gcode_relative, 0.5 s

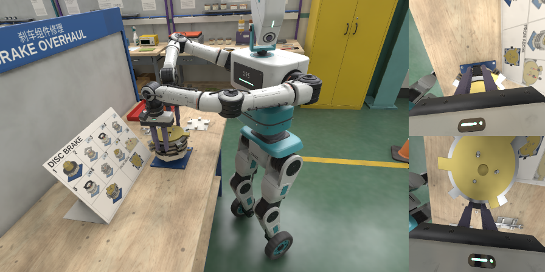R 442 -180 129, 0 0 -100, 78 -63 0, 24. L 562 -32 129, 0 1 -100, 78 -63 0, 29. Base. Camera 767 798 707, -37 -75 -54, -88 47 -6

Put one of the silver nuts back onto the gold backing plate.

T1 G91 G1 X-0.1 Y0.3 Z8.9 A0.0 B0.0 C0.0 S35.7
T2 G91 G1 X1.8 Y1.9 Z10.8 A0.0 B0.0 C0.0 S35.7
